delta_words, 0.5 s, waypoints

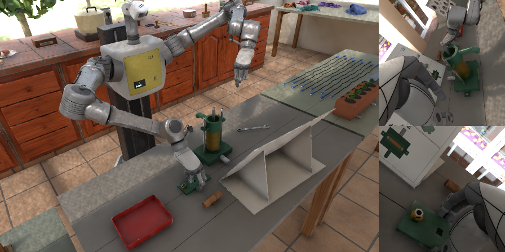R -2 749 703, 0 100 0, 63 0 -78, 52, tips 13 16 134, 26 84 136, 7 85 135, -12 47 60. L 209 501 1064, 0 100 0, 34 0 94, 11, tips 15 -31 134, 17 -70 136, 7 -47 80, -11 -44 71. Base. Camera 765, -2 57 82, 100 3 0

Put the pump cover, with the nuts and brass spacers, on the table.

R up 19 away 1 tipaway 0 open 4t500498500i500502500m500502500r500499500 L right 0 close 1t500500500i500500500m500500500r500500500 B500500500
